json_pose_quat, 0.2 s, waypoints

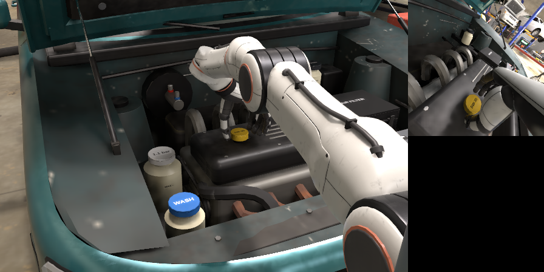R 879 -231 795, 10 -2 -99, 18 -98 3, 71, tips 21 20 176, 30 112 178, 6 113 177, -18 114 173, -39 116 155. Camera -123 292 1377, 82 -33 -47, -38 -92 -2
{"arm": {"position": [0.879, -0.231, 0.795], "rotation": [0.013, 0.994, 0.092, 0.050], "gripper": 0.071, "thumb": [0.021, 0.020, 0.176], "index": [0.030, 0.112, 0.178], "middle": [0.006, 0.113, 0.177], "ring": [-0.018, 0.114, 0.173], "little": [-0.039, 0.116, 0.155]}}

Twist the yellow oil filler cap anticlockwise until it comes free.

{"arm": {"position": [0.879, -0.230, 0.795], "gripper": 0.060, "thumb": [0.022, 0.028, 0.176], "index": [0.030, 0.105, 0.178], "middle": [0.006, 0.106, 0.177], "ring": [-0.018, 0.106, 0.173], "little": [-0.039, 0.110, 0.155]}}
